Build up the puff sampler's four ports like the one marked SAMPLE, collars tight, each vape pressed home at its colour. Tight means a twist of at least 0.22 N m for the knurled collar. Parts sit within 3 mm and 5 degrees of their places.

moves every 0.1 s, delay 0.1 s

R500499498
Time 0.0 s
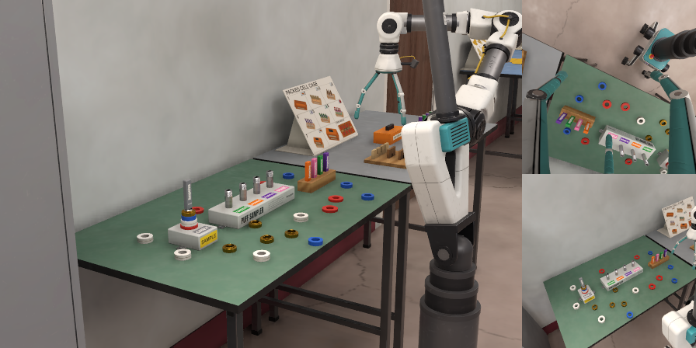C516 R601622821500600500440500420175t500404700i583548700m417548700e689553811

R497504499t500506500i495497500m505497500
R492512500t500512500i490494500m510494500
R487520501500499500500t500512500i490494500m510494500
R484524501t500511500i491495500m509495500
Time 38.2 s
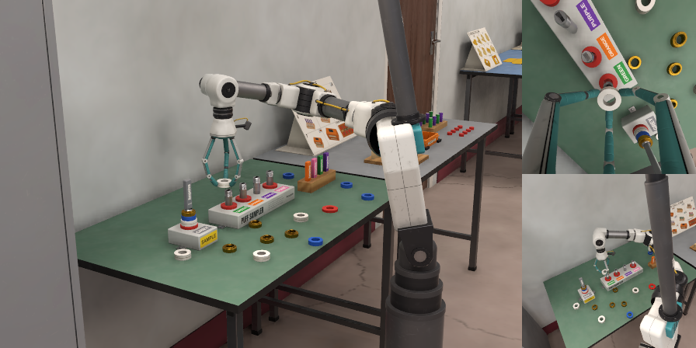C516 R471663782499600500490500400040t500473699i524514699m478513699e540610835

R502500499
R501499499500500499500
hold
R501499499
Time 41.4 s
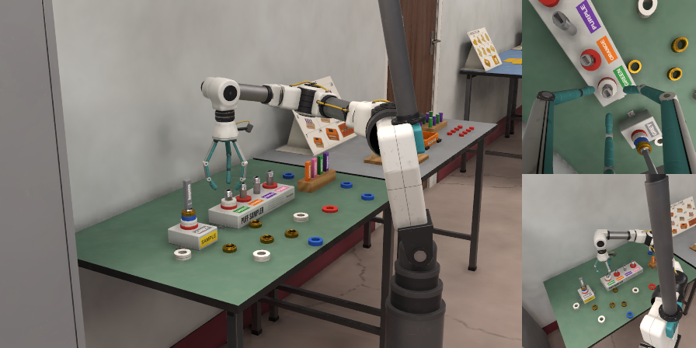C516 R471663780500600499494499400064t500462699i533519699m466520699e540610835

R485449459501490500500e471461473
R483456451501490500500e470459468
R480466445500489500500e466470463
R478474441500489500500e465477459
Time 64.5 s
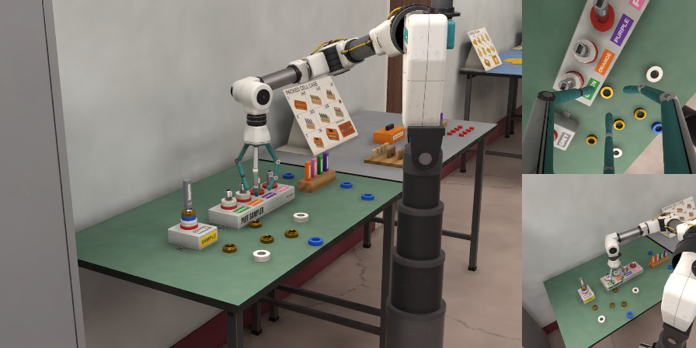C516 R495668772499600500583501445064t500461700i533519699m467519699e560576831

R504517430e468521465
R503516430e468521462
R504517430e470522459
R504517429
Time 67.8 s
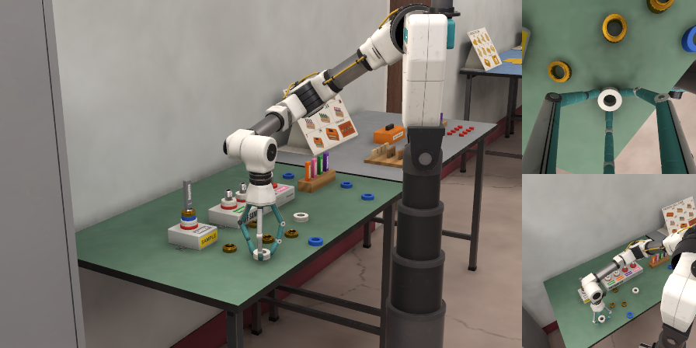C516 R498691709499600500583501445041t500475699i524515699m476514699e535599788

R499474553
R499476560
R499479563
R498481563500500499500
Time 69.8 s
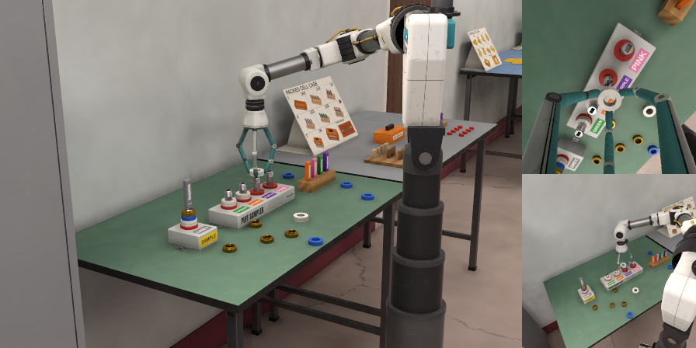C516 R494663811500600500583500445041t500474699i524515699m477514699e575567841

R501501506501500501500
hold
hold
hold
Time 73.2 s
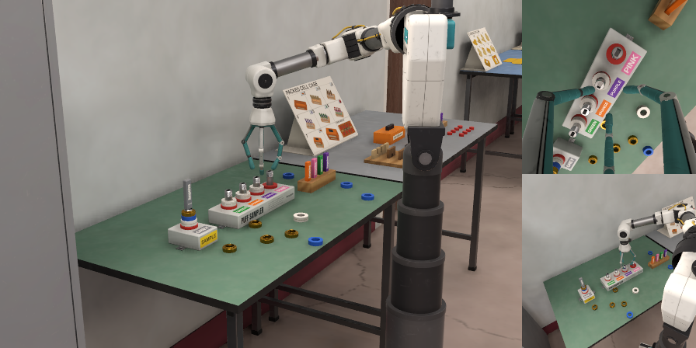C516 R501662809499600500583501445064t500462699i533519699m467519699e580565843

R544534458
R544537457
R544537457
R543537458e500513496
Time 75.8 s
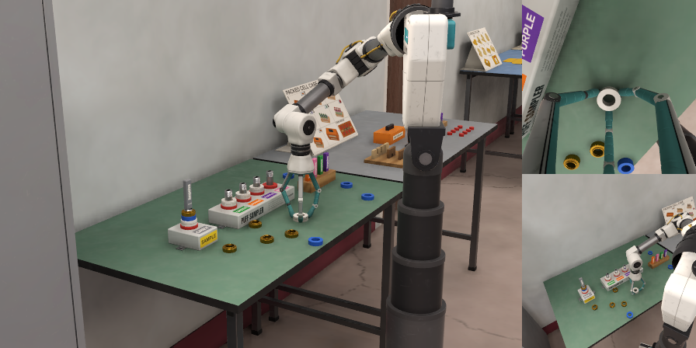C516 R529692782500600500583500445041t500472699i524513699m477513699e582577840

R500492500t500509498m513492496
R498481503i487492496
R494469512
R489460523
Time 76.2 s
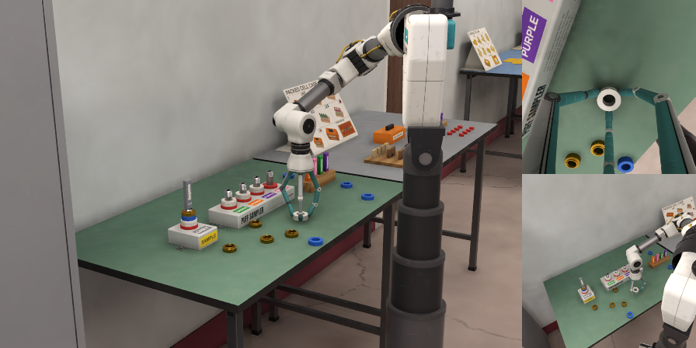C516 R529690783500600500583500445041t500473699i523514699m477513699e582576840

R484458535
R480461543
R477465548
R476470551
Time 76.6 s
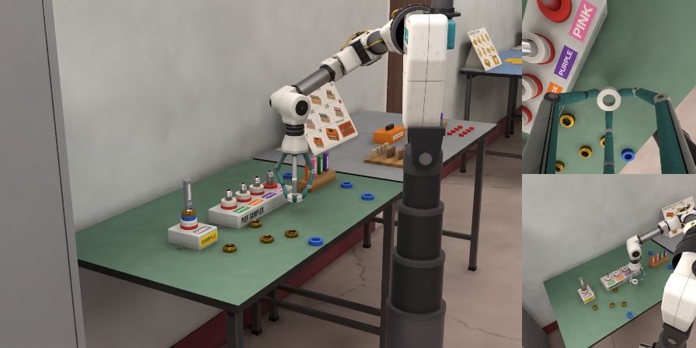C516 R524677793500600500583500445041t500473699i523514699m477513699e587568844

R475473552
R475476553
R474477554
R474480555
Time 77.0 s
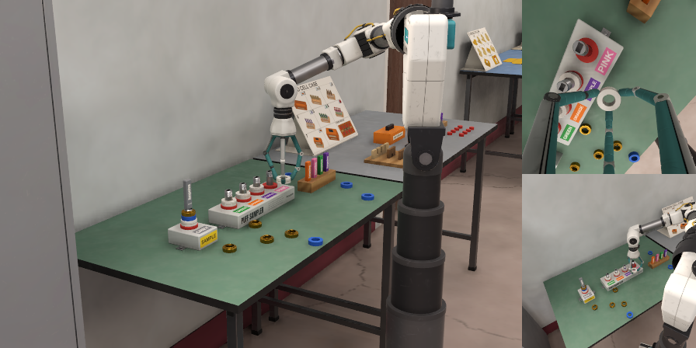C516 R515668811500600500583500445041t500473699i523514699m477513699e591563846

R476485550
R480494542
R487500529
hold
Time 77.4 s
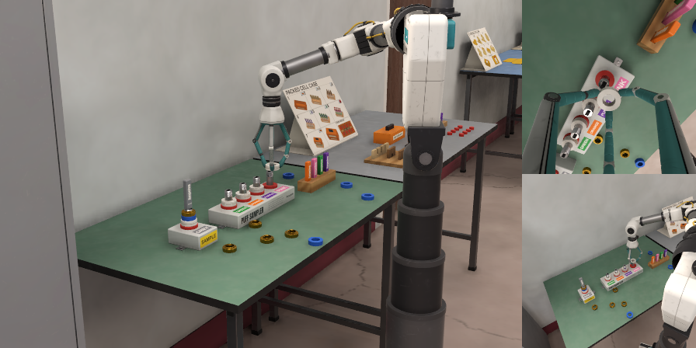C516 R507663829500600499583499445041t500473699i523514699m477513699e590562846

R498500505
hold
hold
hold
hold
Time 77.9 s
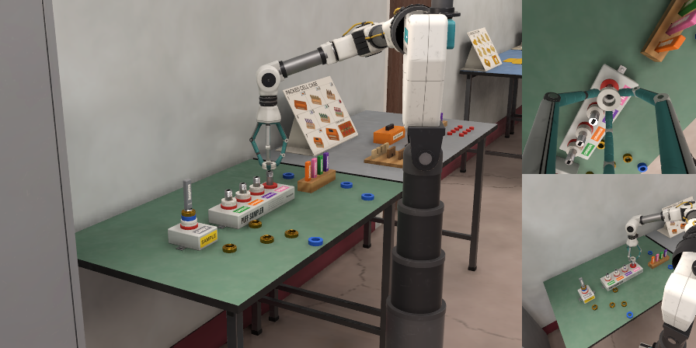C516 R505664833500600500583500445041t500473699i523514699m477513699e589562845

R502502499
R502505499
R502509499
R501511499e497501499
R501514499
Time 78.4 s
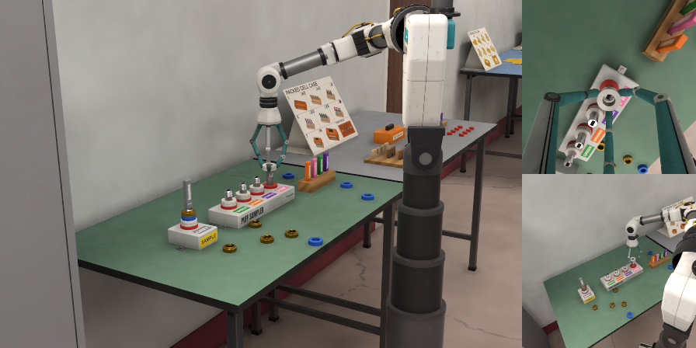C516 R505666833500600500583500445041t500473699i523514699m477513699e589563845

R500516499
R501521498
R501524499
R501522499
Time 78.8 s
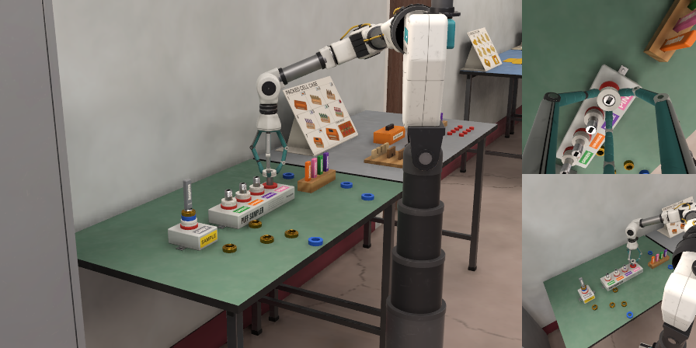C516 R505672833500600500583500445041t500473699i523514699m477513699e587564845

R501517499
R501509498
hold
hold
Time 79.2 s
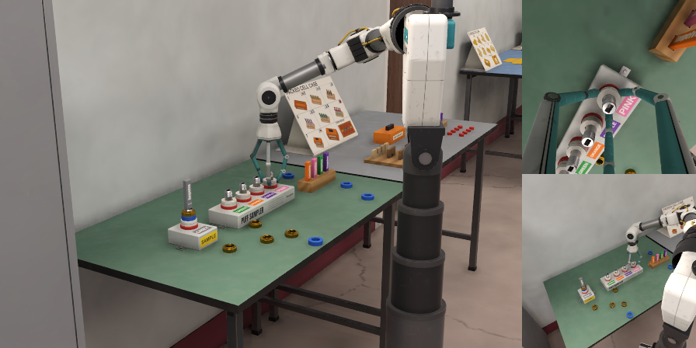C516 R505679833500600500583500445041t500473699i523514699m477513699e585567844

hold
Rt500505499i493497498m507496498
R501498499t500501500i500500501m500500501
Rt500499500i501500500m499500500
Rt500498500i501501500m499501500
Rt500498500i501501500m498501500
Rt500497500i502501500m498501500
R500496499t500494500i506503500m493504500
R501493499t500494500i506503500
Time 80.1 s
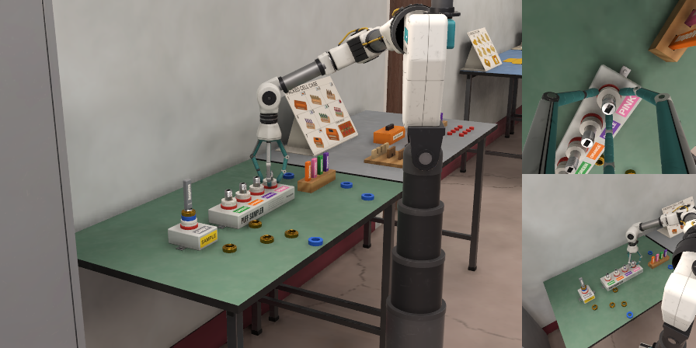C516 R505679833500600500583500445047t500470699i526515699m474515700e585567844

R504481500
R510470503t500498501
R523462510500501500500
R538461517500502500500
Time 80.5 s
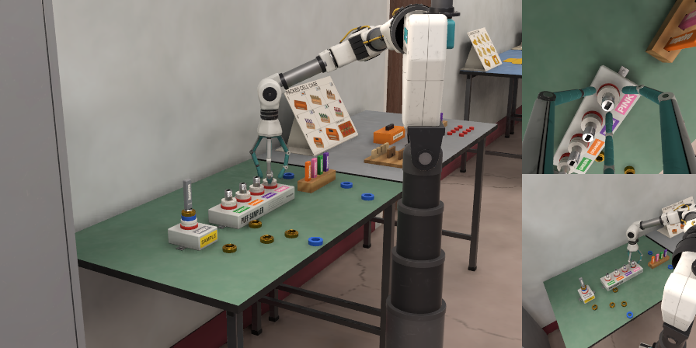C516 R506674834500600500583500445060t500463699i531518699m468518700e588565845

R551469523500504500500
R559478526500504500500
R563488528500505499500
R564494528500505499500
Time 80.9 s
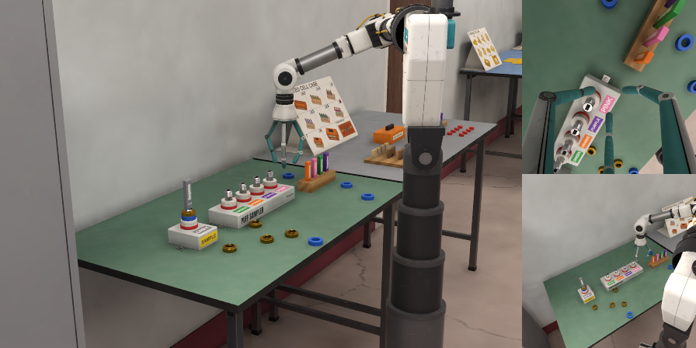C516 R521664841499600500581501442060t500463700i531518699m468519700e603554848

R564498529500505500500
R564500529499505500500
R564503529499505500500
R563506528500505500500e532476493
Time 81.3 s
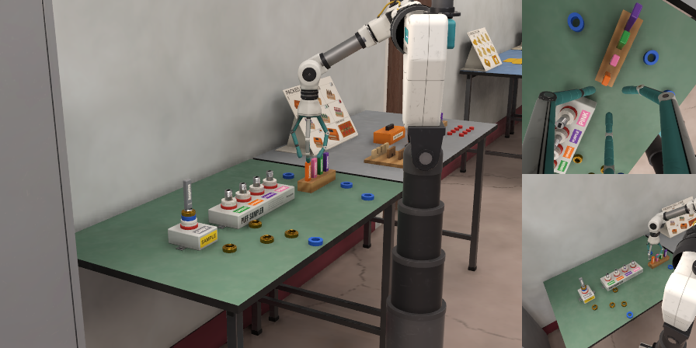C516 R542663851500600500578500437060t500463700i531518699m468519700e619543848

R561514528500505500500
R558523526500505500500
R550537522500505500500
R540547518500504500500
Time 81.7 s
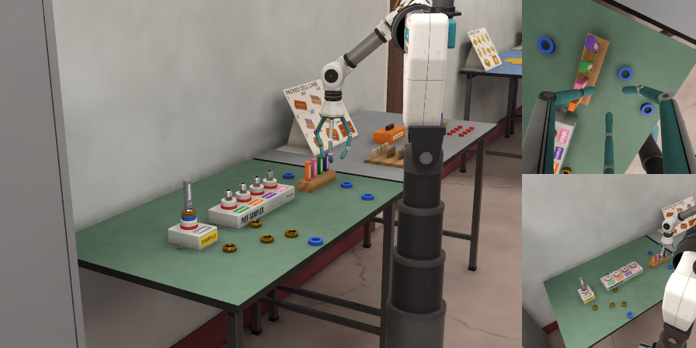C516 R563667860500600500574500433060t500463700i531518699m468519700e629535845

R526550511500504500500
R515544506501503500500
R507529501
R503513499501501500500
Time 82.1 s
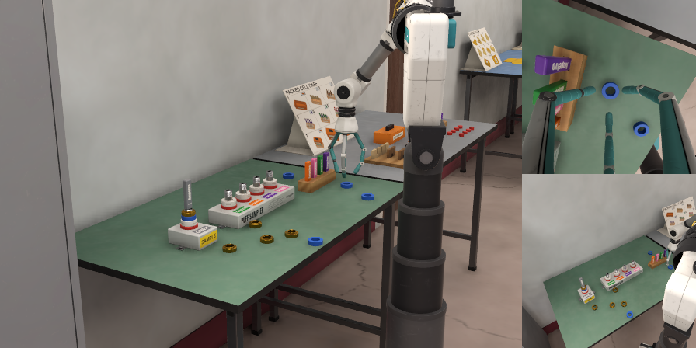C516 R574683866500600499571499429060t500463700i531518699m468519700e626539846

hold
R500499498
hold
hold
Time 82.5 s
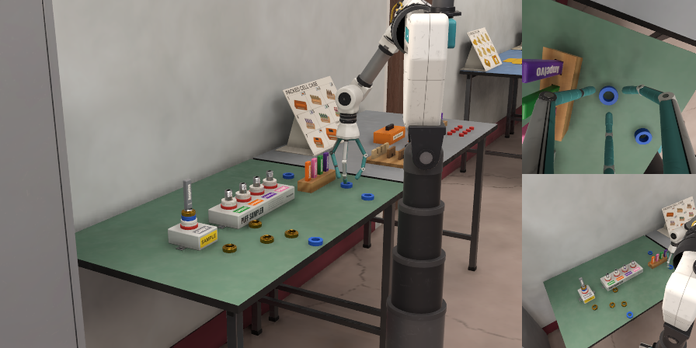C516 R575687866500600500570500429060t500463700i531518699m468519700e624541847

hold
hold
R499498497
hold
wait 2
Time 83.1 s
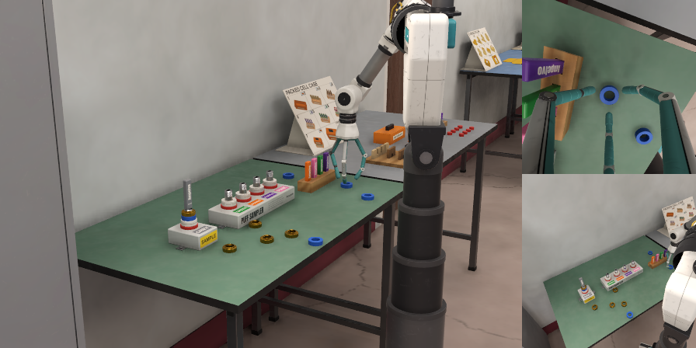C516 R574687866500600500570500429060t500463700i531518699m468519700e624541847

hold
R500507498t500505500i496498500m504497500
R500514497
R500516497t500506500i496498500m504497500
R500511498t500506500i496498500m505498500
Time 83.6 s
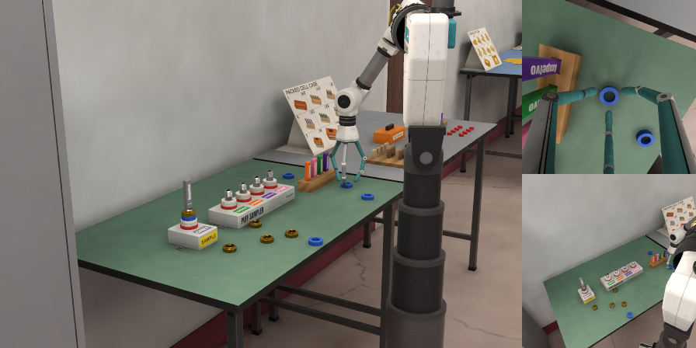C516 R574690865500600500570500429052t500468700i528516699m471516700e623542847

Rt500506500i496498500m505498500
R501501498t500506500i496498500m505498500
Rt500506500i496498500m504497500
Rt500506500i496497500m504497500
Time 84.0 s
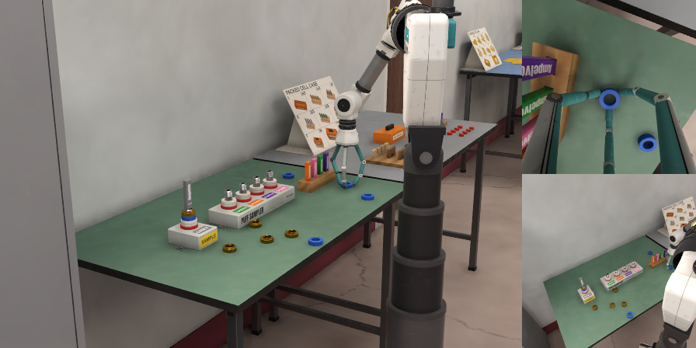C516 R574692865500600500570500429040t500475700i524514699m477514700e621544847

Rt500503499i498498499m502498499
Rt500506498i493495498m508495498
Rt500510496i487492496m513492496
Rt500512496i486491495m515491495
Ri486492496
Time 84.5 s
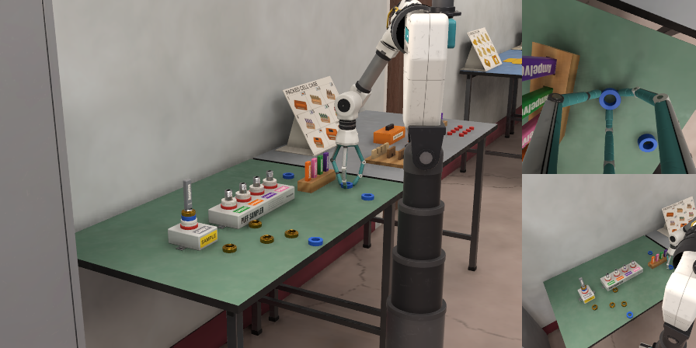C516 R574693865500600500570500429037t500477699i523514699m478513700e621545847

hold
R500491498
R499478498
R494462496
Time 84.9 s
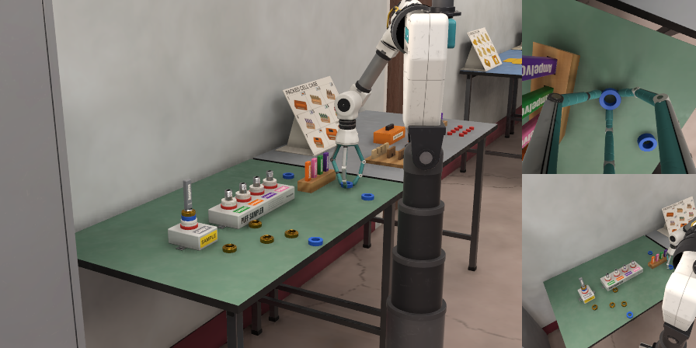C516 R574691865500600500570500429036t500477699i523514699m479513699e621544847

R488449492
R478443487e519482495
R468445482
R458454478
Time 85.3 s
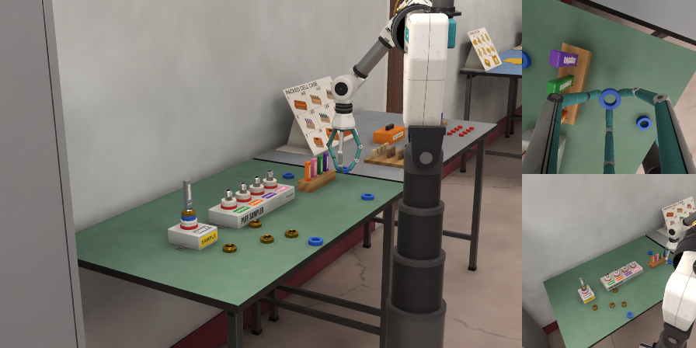C516 R569675863500600500570500429036t500477699i523514699m479513699e627537846

R450464475
R444475472
R440483470
R440489470
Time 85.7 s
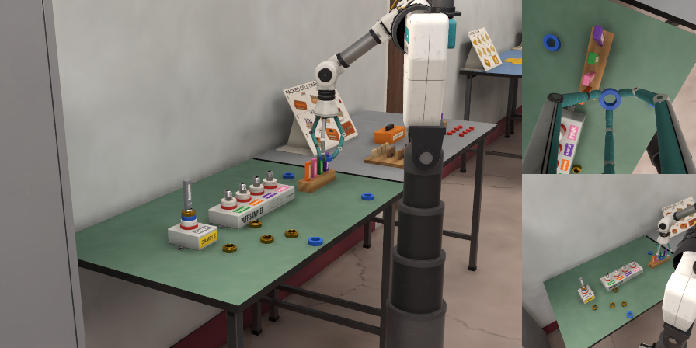C516 R552664855500600500570500429036t500477699i523514699m479513699e626538846

R439492470
R439493469
R438494469
R439495469
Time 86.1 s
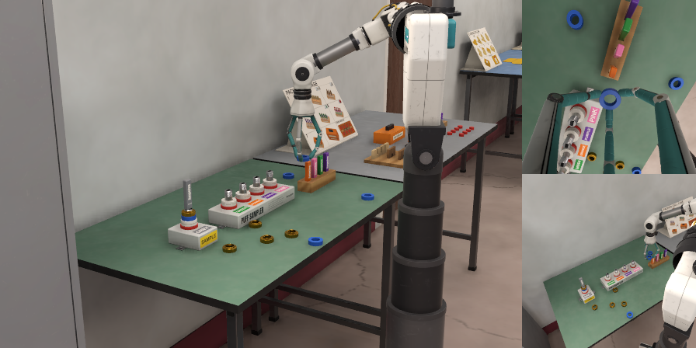C516 R531662845500600500570500429036t500477699i523514699m479513699e613547848

R439497469t500510498
R445502472
R454508476
R469510483
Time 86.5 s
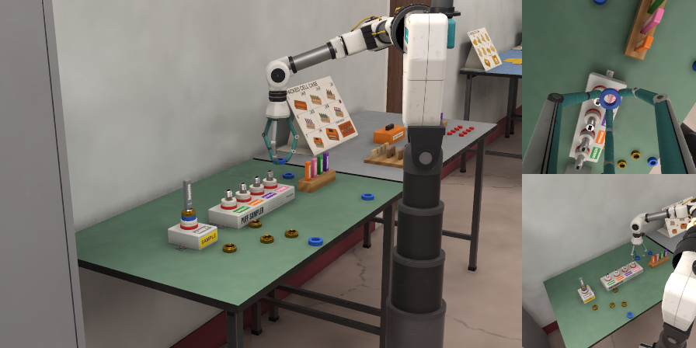C516 R511662836500600500570499429037t500477699i523513699m479513699e596558847

R484506490
hold
hold
hold
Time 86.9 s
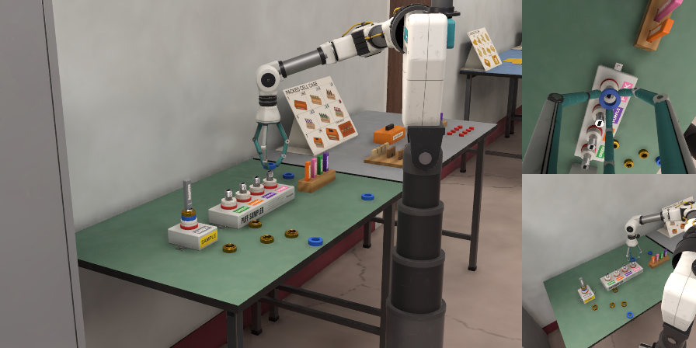C516 R505664833500600500570500429037t500477699i523513699m479513699e589563845

hold
hold
hold
R502499500
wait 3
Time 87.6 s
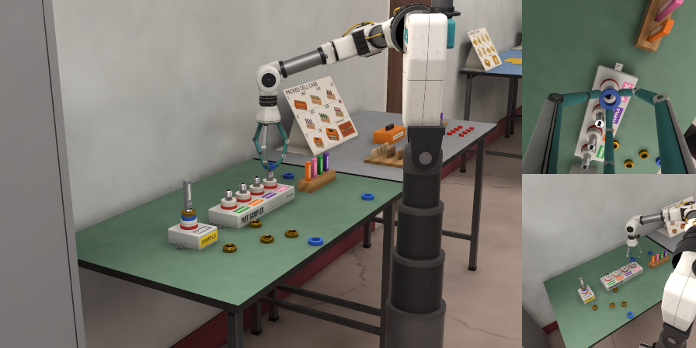C516 R505664833500600500570500429037t500477699i523513699m479513699e589562845

hold
R500502499
R500505499
R500509499
R500512499
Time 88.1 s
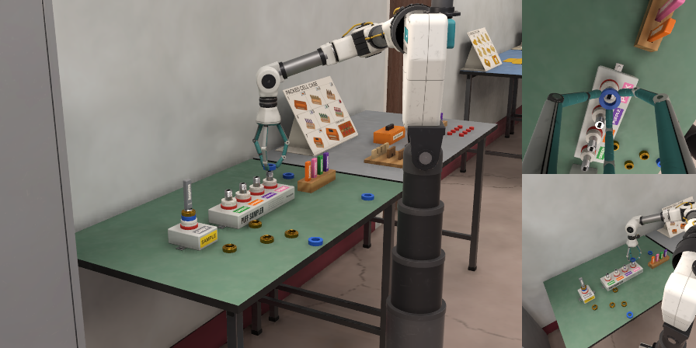C516 R505666833500600500570500429037t500477699i523513699m479513699e589563845

R501515499e494505498
R501518499e495505498
R501518499e495505498
R501516499
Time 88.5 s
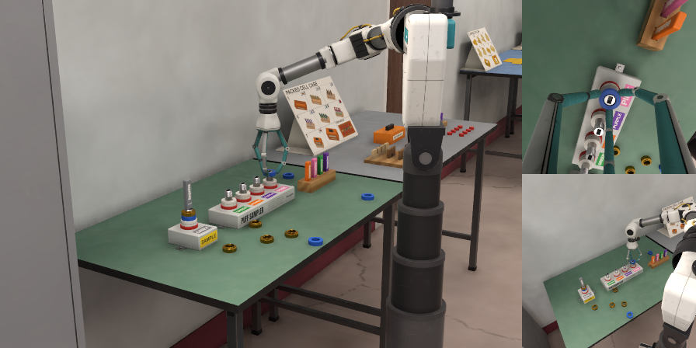C516 R505671833500600500570500429037t500477699i523513699m479513699e587564845

R501510499
hold
hold
hold
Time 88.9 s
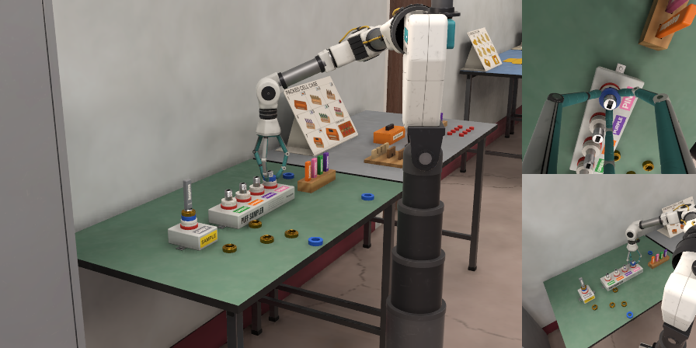C516 R505675833500600500570500429037t500477699i523513699m479513699e586566844

Rt500505499i492496498m507496498
R501498499t500501500i500500501m500500501
Rt500499500i501501500m499500500
Rt500498500i501501500m499501500
Ri502501499m499501499
Rt500497500i502501500m498501500
R501497499t500491500i507504500m493504500
R501493499t500489500i507504500m492504500
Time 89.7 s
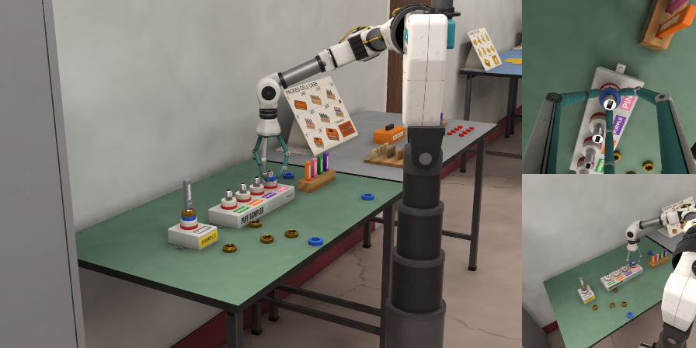C516 R505675833500600500570500429044t500473700i526515699m476515699e586566844

R501481498i505502500
R501468500t500497500
R503456509
R507454521
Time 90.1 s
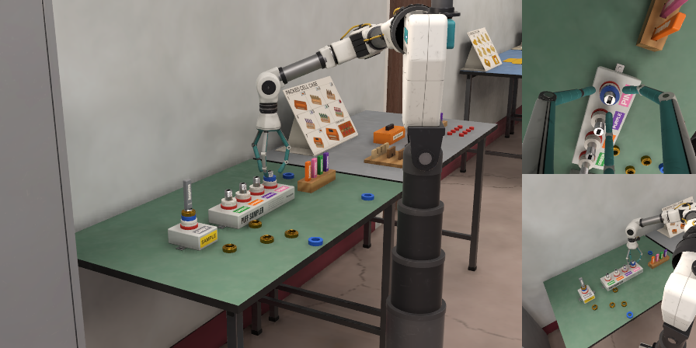C516 R505668833500600500570500429060t500463700i532518699m468519699e587564845

R512472538
R516496550
R518517558
R518525560
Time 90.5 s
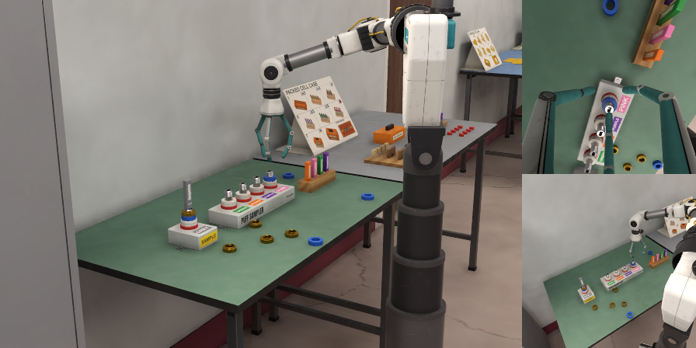C516 R509661847500600500570500429061t500463700i532518699m468519699e593559847

R519528561
R519528561
R519529560
R519529560
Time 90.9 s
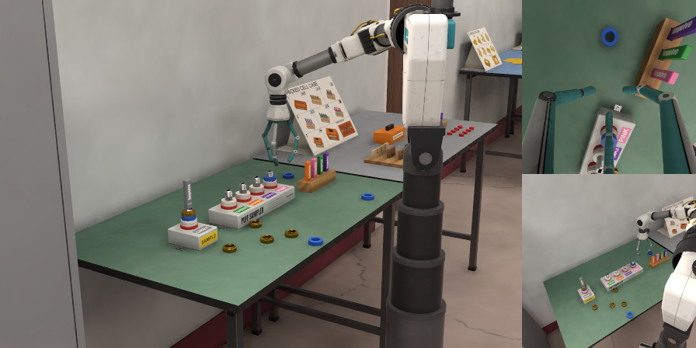C516 R515671868501600499570499429061t500463700i532518699m468519699e594561846

R519529560
R519528558
R517527550
R513524538
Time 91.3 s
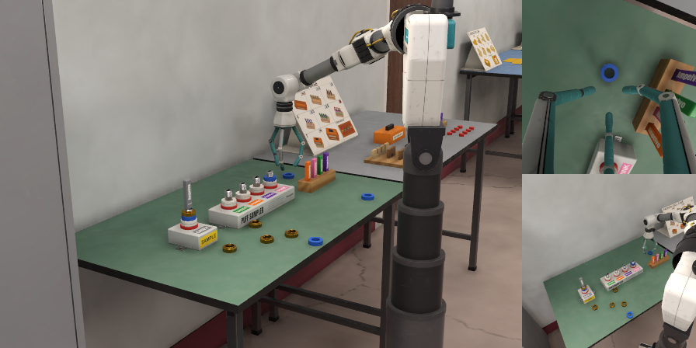C516 R521681888500600499570499429061t500463700i532518699m468519699e590568844

R508516522
R504507509
hold
R502498499
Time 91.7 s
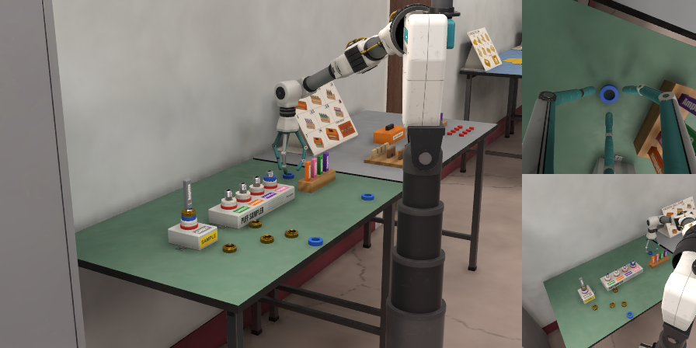C516 R523687896500600499570499429061t500463700i532518699m468519699e584575841

hold
hold
R501506497t500505500i496498500m504497500
R501513497
R501515497t500505500i496498500m504498500
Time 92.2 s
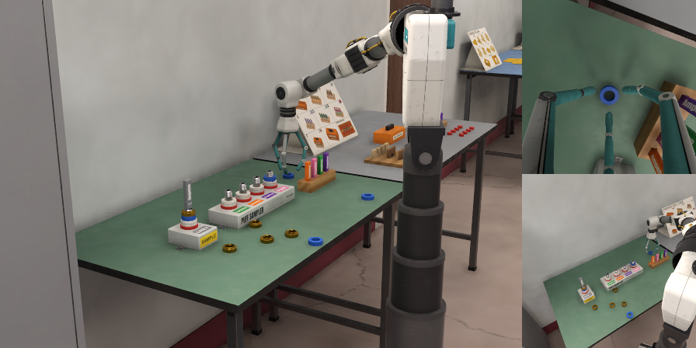C516 R523688897500600500570500429059t500464700i531518699m469518699e583575841

R502510498t500505500i496498500m504498500
R502504498t500505500i496498500m504498500
Rt500505500i496498500m504498500
Rt500505500i496498500m504498500
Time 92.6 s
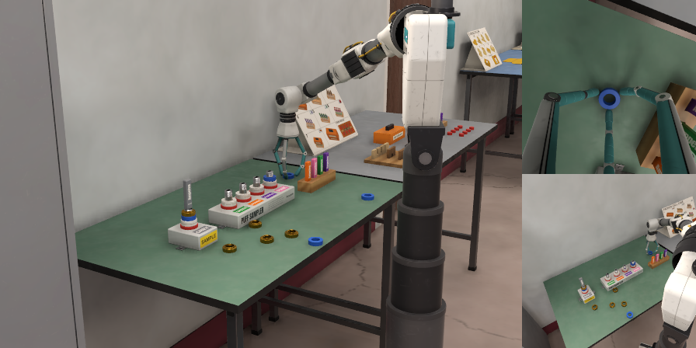C516 R523692897500600500570500429045t500472700i526515699m475515699e581579839

Rt500505500i496498500m504498500
Rt500501500i496498500m504497500
Rt500503499i496497499m504497499
Rt500508497i491494497m509494497
Rt500513496i486492495m514492495
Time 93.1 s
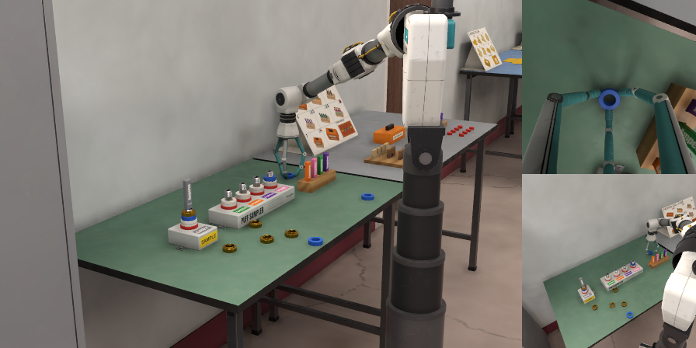C516 R523693897500600500570500429038t500475700i523513700m478513700e580579839

hold
Rt500510498
hold
hold
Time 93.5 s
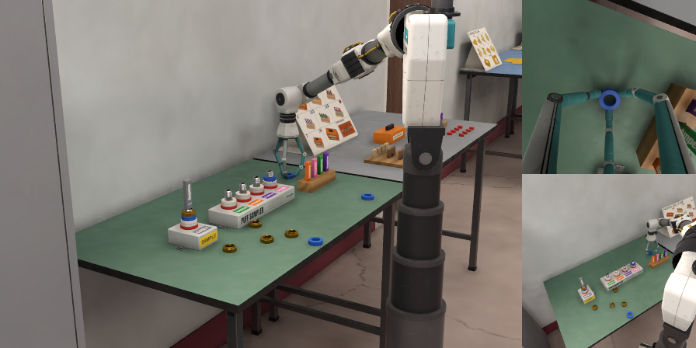C516 R523693897500600500570500429036t500477699i522513699m478513699e580579839

R502497496
hold
hold
hold
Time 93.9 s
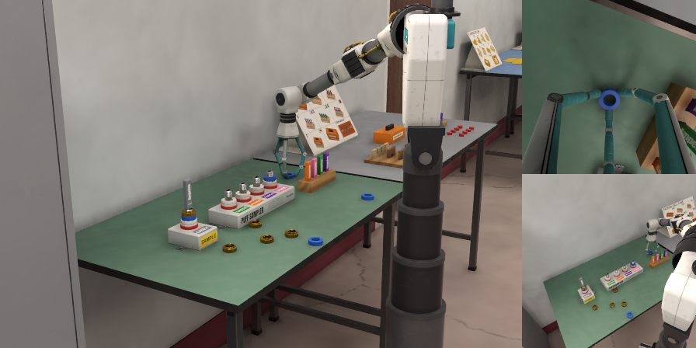C516 R523693896500600500570500429036t500477699i522513699m478513699e581579839

hold
R500484493
R497470487
R493458474
R488456459
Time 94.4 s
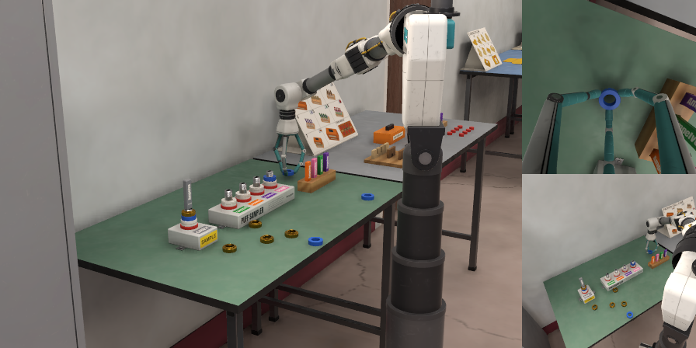C516 R522687894500600500570500429036t500477699i522513699m478513699e584575841

R484460447
R481465441
R479471438
R479475436e499489502
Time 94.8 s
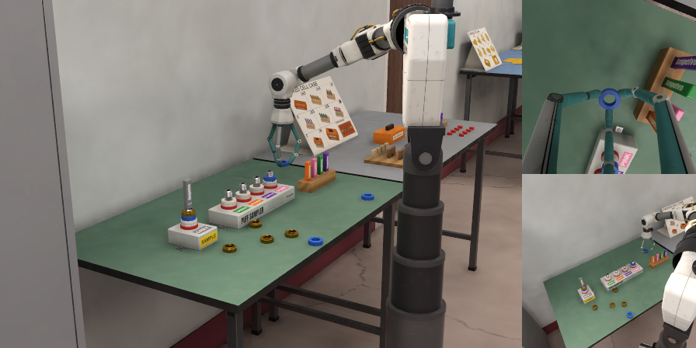C516 R517675878500600501570501429036t500477699i522513699m478513699e592564846

R478477435
R479478435
R479479435
R478479435
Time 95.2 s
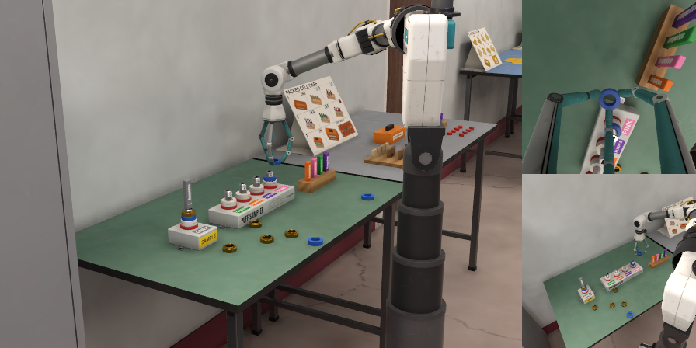C516 R509667856500600501570501429036t500477699i522513699m478513699e592561846

R478480435
R478482434
R479486434
R479491435
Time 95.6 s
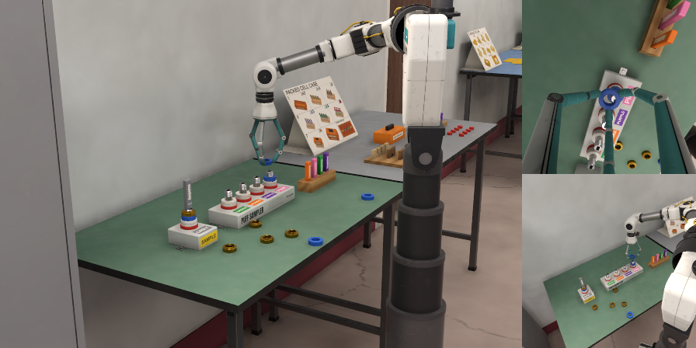C516 R501661834500600500570500429036t500477699i522513699m478513699e587562845

R482502446
R487511459
R493512476
hold
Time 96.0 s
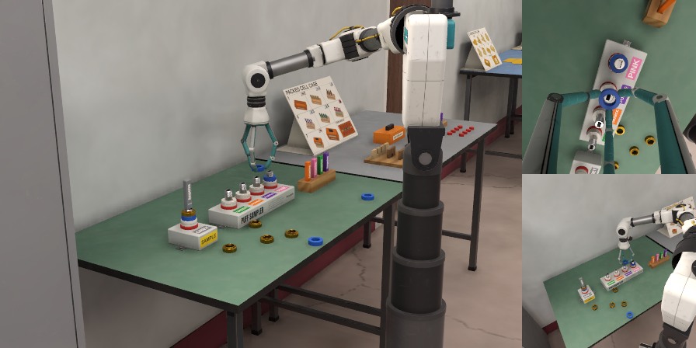C516 R495663817500600500570500429036t500477699i522513699m478513699e578566842

hold
hold
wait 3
R500499500
hold
